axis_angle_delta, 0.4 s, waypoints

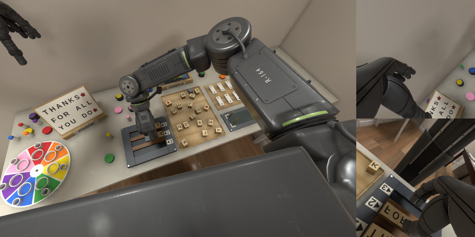R 353 39 81, 1 0 -100, -100 -8 -1, 32, tips 12 17 104, 20 62 106, 5 61 105, -8 34 52, -18 33 47. L 482 261 393, 0 0 -100, -100 0 0, 81, tips 13 10 103, 18 -89 104, 3 -90 105, -11 -90 102, -24 -88 86. Base. Head -13 61. Camera 117 -11 590, 47 -11 -88, -22 -98 0

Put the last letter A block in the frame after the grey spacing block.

right position: 1.8 -16.3 -0.5; rotation: 0.00 0.05 -1.00 9.1; gripper: 3.2; thumb: 0.0 0.0 0.0; index: 0.0 0.0 0.0; middle: 0.0 0.0 0.0; ring: 0.0 0.0 0.3; little: 0.0 0.0 0.2
left position: 0.0 -0.1 0.0; rotation: 0.89 -0.46 0.07 0.1
base: 0.0 0.0 0.0
